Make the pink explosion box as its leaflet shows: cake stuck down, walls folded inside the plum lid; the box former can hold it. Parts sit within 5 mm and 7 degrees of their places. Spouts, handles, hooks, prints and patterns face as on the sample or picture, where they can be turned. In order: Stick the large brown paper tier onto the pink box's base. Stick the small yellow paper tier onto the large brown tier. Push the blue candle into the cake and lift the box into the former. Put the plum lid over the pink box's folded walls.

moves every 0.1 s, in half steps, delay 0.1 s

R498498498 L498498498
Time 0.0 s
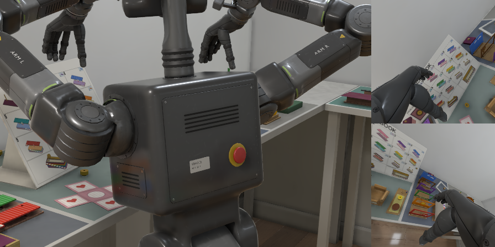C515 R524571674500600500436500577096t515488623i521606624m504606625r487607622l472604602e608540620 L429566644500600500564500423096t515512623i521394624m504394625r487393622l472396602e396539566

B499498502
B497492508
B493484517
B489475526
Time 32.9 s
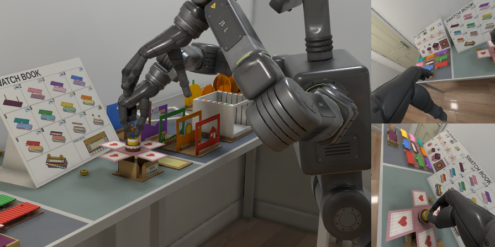C515 R470615645499600500403499474000t516538624i516556625m507544565r490543558l478541553e521579727 L488566557500600500600500492096t515512623i521394624m504394625r487393622l472396602e541561496

hold
hold
hold
hold
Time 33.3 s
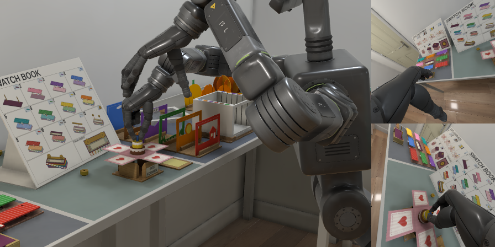C515 R471616647500600500404500471000t516538624i516556625m507544565r490543558l478541553e521579728 L488566557500600500600500492096t515512623i521394624m504394625r487393622l472396602e541561496

hold
R504506503500496502500
R507514505499492504500
R507524505
R506528503
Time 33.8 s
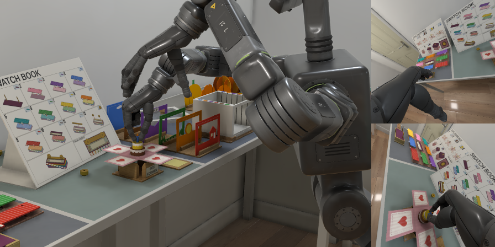C515 R472618647498600500405499468000t516538624i516556625m507544565r490543558l478541553e523581730 L488566557500600500600500492096t515512623i521394624m504394625r487393622l472396602e541561496

R502530500
R502534500
R502538502
R502538502
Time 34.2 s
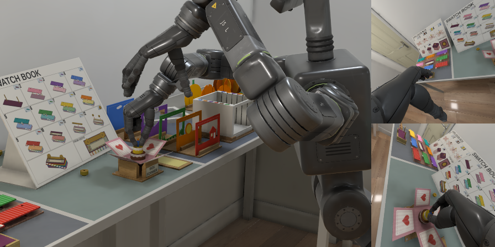C515 R472623647498600500405498468000t516539624i516556625m507544565r490543558l478541553e523584730 L488566557500600500600500492096t515512623i521394624m504394625r487393622l472396602e541561496

R501532504
R501538504
R499540504
R499542504
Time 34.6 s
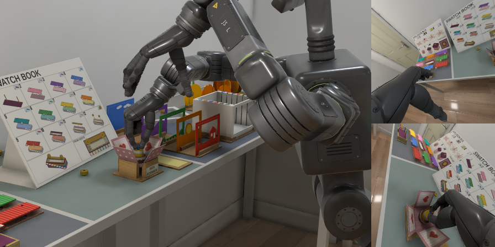C515 R472623647497600499405497467000t515539624i516556625m507544565r490543558l478541553e523584730 L489566557500600500600500492096t515512623i521394624m504394625r487393622l472396602e541561496

hold
hold
hold
hold
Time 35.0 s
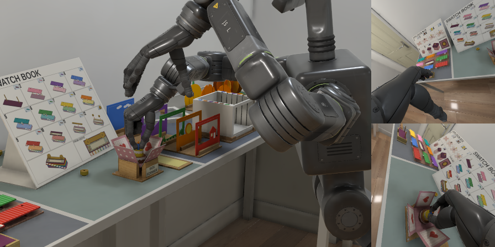C515 R472623647497600499405497467000t515539624i516556625m507544565r490543558l478541553e523584730 L489566557500600500600500492096t515512623i521394624m504394625r487393622l472396602e541561496

hold
R500546502
R498550500
hold
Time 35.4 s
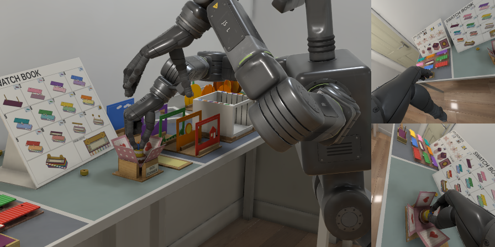C515 R472623647497600499405497467000t515539624i516556625m507544565r490543558l478541553e523584730 L489566557500600500600500492096t515512623i521394624m504394625r487393622l472396602e541561496

R498550500
R497550504
R497550506
R497550510
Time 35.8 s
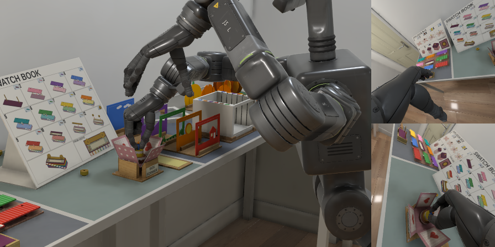C515 R472623646497600499406497467000t514538624i516555625m507544565r490543558l478541553e523584729 L489566557500600500600500492096t515512623i521394624m504394625r487393622l472396602e541561496

R497550510
R497550510
hold
R500508502t501509498i501494498m500500499r499500499
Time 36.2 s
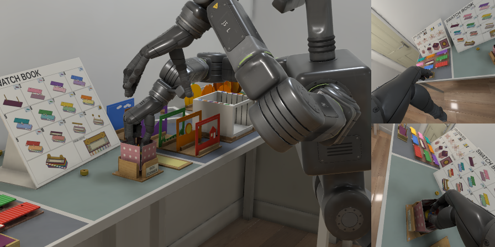C515 R472630647500600500405500468000t515538624i516556625m507544565r490543558l478541553e523587730 L488566557500600500600500492096t515512623i521394624m504394625r487393622l472396602e541561496

R508496499
Re500492500
hold
R502498500
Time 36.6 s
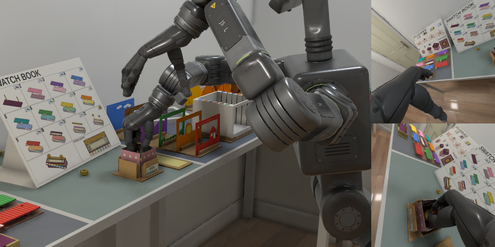C515 R472630647498600500405499468000t515539625i516557625m507544564r490542557l478541553e523586730 L488565557500600500600500492096t515512623i521394624m504394625r487393622l472396602e541561496

hold
hold
R502500502t500506498i500495498m500500501
R502504502t500504499i500496499r500500501
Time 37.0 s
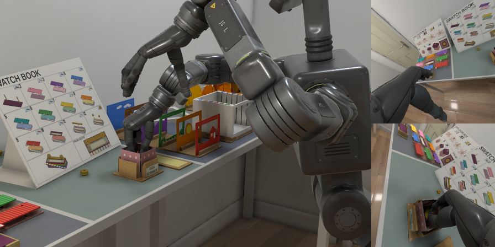C515 R472630647498600500405498468000t515539625i516557625m507544565r490542557l478541553e523586730 L488566557500600500600500492096t515512623i521394624m504394625r487393622l472396602e541561496

Rt500501500i500499500r500500501
Rt501499500i501500500m500500499r500500499
Rt501499500i501501500r500500499
R502500500t501498500i500502500
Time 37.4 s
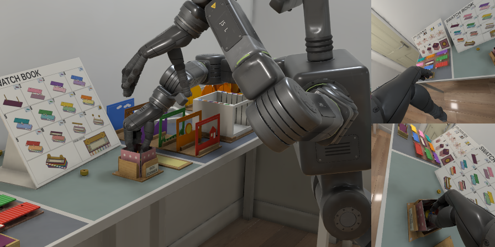C515 R472630647498600500405498468000t515538625i516558626m507544565r490542557l478541553e523586730 L488566557500600500600500492096t515512623i521394624m504394625r487393622l472396602e541561496

R502498500t500497500i499502500
R502494500t500497500i499504500
R502486502
R502476502t500497500i500501500m500499503r500500502l500500502
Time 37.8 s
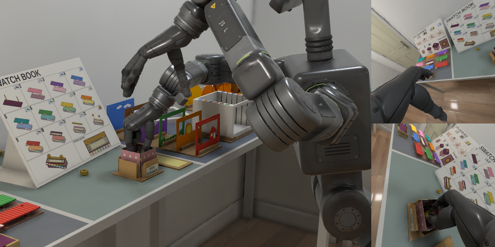C515 R472629647499600500405499468003t515535625i516561625m507544564r490542557l478541553e523586730 L488566557500600500600500492096t515512623i521394624m504394625r487393622l472396602e541561496

R502468502i500499500m500498504
R502466500m500499507r500498506l501498503
R506472503l501499503
R512478504500500498500m500501504r500500503l500500503
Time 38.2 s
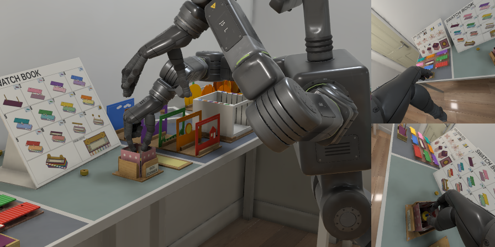C515 R472624647498600500405498468004t515533625i516561625m507543571r490540563l478540556e523583730 L488566557500600500600500492096t515512623i521394624m504394625r487393622l472396602e541561496

R517488508r500500502l500500502
R521496509m499500502r500500502l500500502
R515500506498500498500
Rr500500502l501500501
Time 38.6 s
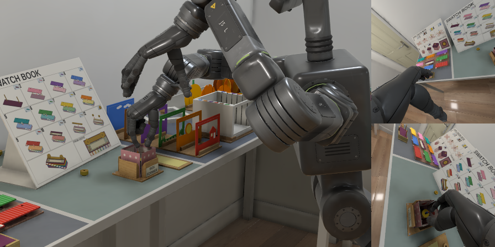C515 R475622648499600500405500468004t515533625i516561625m506543573r490541565l478540559e524583732 L488566557500600500600500492096t515512623i521394624m504394625r487393622l472396602e541561496

Rr500500501l501499501
Rm500501501
hold
R502500502
R500504502
R498506502
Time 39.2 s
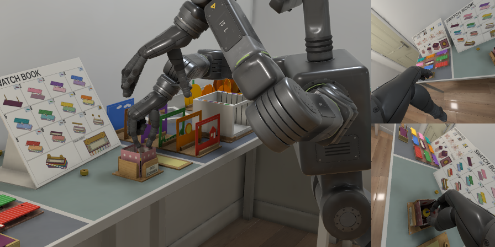C515 R475622648500600500405500468004t515533625i516561625m506544574r490540566l479539559e524583732 L488566557500600500600500492096t515512623i521394624m504394625r487393622l472396602e541561496

R498508502
R500508502
R502508502
hold
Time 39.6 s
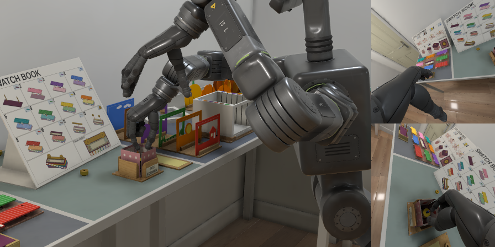C515 R475624648500600500405500468004t515533625i516560625m506544575r490540566l479539559e524584732 L488566557500600500600500492096t515512623i521394624m504394625r487393622l472396602e541561496

Ri499501500
hold
hold
hold
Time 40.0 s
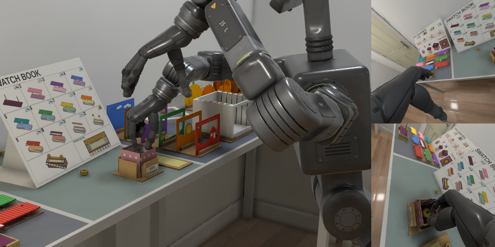C515 R475624648500600499405500468004t515533625i516560625m506544575r490540566l479539559e524584732 L488566557500600500600500492096t515512623i521394624m504394625r487393622l472396602e541561496

R504494503i499502501
R504486503
R501470506500502500500
R498458514500504500500t500498500i500501500
R491448539500508500500t500493499i500506499
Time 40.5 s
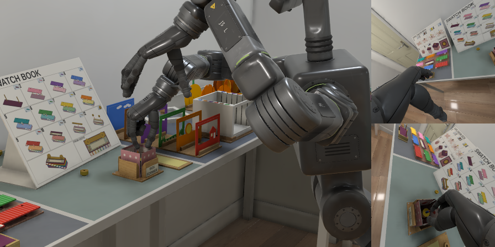C515 R475621649500600500405500468005t515533625i515562626m506544575r490540566l479539559e524582732 L488566557500600500600500492096t515512623i521394624m504394625r487393622l472396602e541561496

R485446567500512500500t500491499i500508499e528468530
R482448594500516502500t500493500
R482454609500516502500
R483462617500516500500
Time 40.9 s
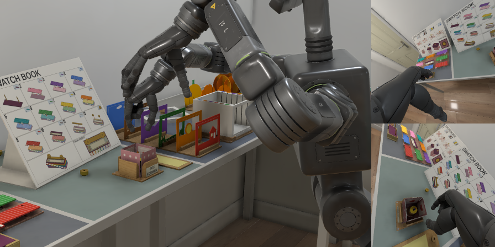C515 R472612662500600500403500476017t515524624i515569625m506544575r490540566l479539559e532577740 L488566557500600500600500492096t515512623i521394624m504394625r487393622l472396602e541561496

R486466619500516500500
R488472621502516500500
R490476624502516500500e560492538
R490480622500516500500e558494534
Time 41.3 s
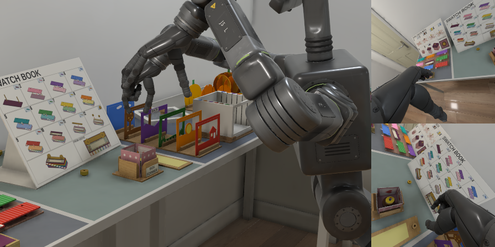C515 R469606685500600500401500487018t515523625i515570625m506544575r490540566l479539559e544576748 L488566557500600500600500492096t515512623i521394624m504394625r487393622l472396602e541561496

R490482622500516500500e555496529
R490486622500516500500e549500525
R488490621502516500500
R482494621502516500500
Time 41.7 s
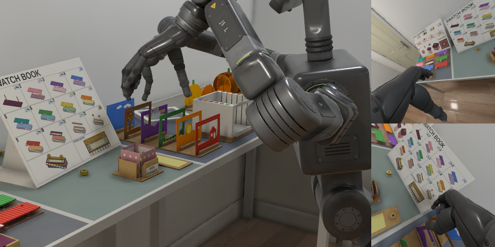C515 R466603708500600500400500497018t515523625i515570625m506544575r490540566l479539559e554576754 L488566557500600500600500492096t515512623i521394624m504394625r487393622l472396602e541561496

R478496620502516500500
R472500619500516500500
R468506617500516500500
R459512614500516500500
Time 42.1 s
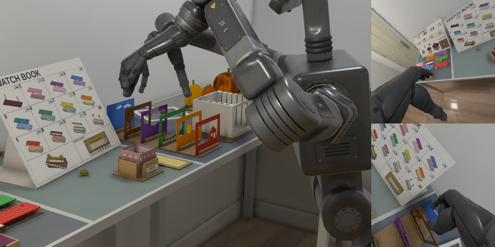C515 R461603732500600500400500508018t515523625i515570625m506544575r490540566l479539559e557577755 L488566557500600500600500492096t515512623i521394624m504394625r487393622l472396602e541561496

R451518609502516502500e479496491
R444526602502516502500e464496485
R439534597502516502500e451504477 Le504496499
R434548586502516500500e436512467
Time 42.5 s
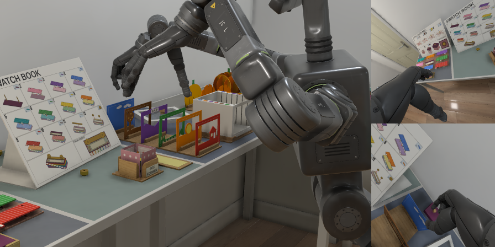C515 R452607753500600499402500518018t515523625i515570625m506544575r490540566l479539559e550577752 L488566557500600500600500492096t515512623i521394624m504394625r487393622l472396602e541561496

R434560576502516500500
R444574555502516500500
R454580540502516502500
R471570520504512503500
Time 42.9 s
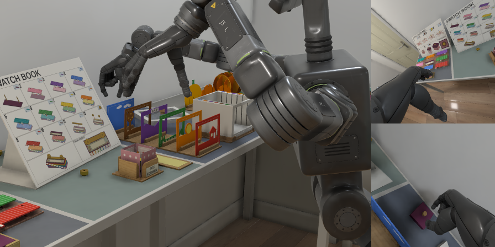C515 R440620766501600499404501528018t515523625i515570625m506544575r490540566l479539559e538581745 L488566557500600500600500492096t515512623i521394624m504394625r487393622l472396602e542561496

R487552508
R496530499
hold
hold
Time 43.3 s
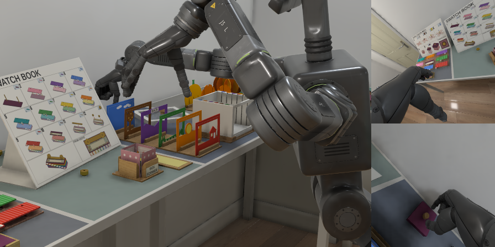C515 R437629769500600501405500532018t515523625i515570625m506544575r490540566l479539559e536584743 L488566557500600500600500492096t515512623i521394624m504394625r487393622l472396602e542561496

hold
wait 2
R503496496
hold
R502496498
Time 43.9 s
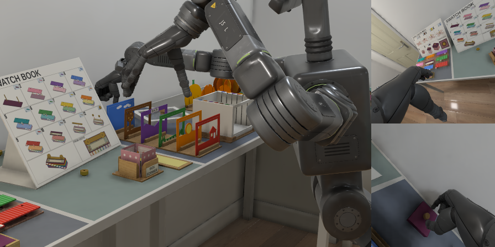C515 R437629768500600501405500532018t515523625i515570625m506544575r490540566l479539559e536584743 L488566557500600500600500492096t515512623i521394624m504394625r487393622l472396602e542561496

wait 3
R502504498498502500500
R504512499
R504518499498500500500
R504518499t500504500i499499500
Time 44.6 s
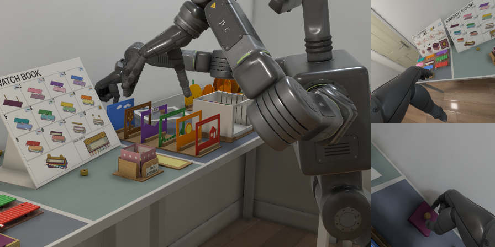C515 R437631768500600500406500533018t515523625i515570625m506544575r490540566l479539559e536585743 L488566557500600500600500492096t515512623i521394624m504394625r487393622l472396602e542561496

R502516498i500499500
R502510498t501508498i501495499m500500498r500500498l500500499
R502506498t500505500i500496500m500499500r500499500l500499500
Rr500500501l500500501
